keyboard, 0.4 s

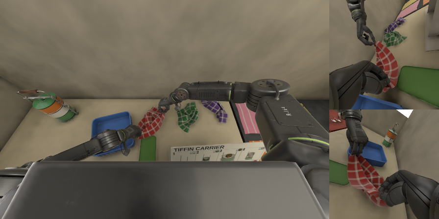R -3 587 322, 0 98 -20, -94 6 33, 0, tips 14 38 102, 20 47 104, 6 46 104, -8 36 47, -18 35 43. L -157 622 183, 0 100 0, -59 0 -81, 0, tips 15 -46 99, 20 -45 104, 4 -45 103, -9 -36 47, -18 -35 43. Base. Head 0 60. Camera 1529, 0 87 50, 100 0 0

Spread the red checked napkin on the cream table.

R> d1 r7 w1 i1 e1 l1 L> r9 w5 e1
